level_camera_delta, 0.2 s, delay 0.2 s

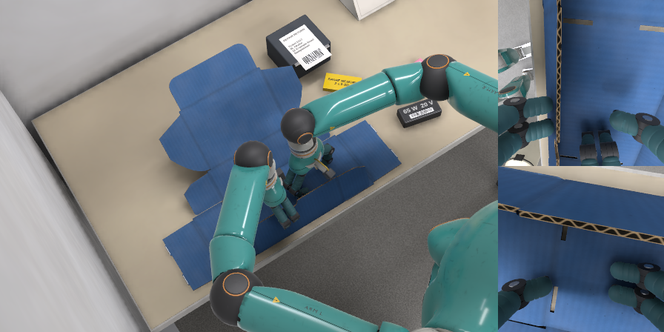R 15 1507 771, 11 99 0, -70 8 -71, 52, tips 0 -35 132, 12 35 134, -12 33 133. L -63 1463 681, 15 99 2, -55 6 83, 50, tips 0 35 132, 12 -33 133, -12 -32 132. Base. Camera 2315, -8 88 47, 100 9 0

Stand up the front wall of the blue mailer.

R503509501501500497506t500500500i500500499m500511506 L530497447513500509499t500500500i500501499m500500501 B500500500
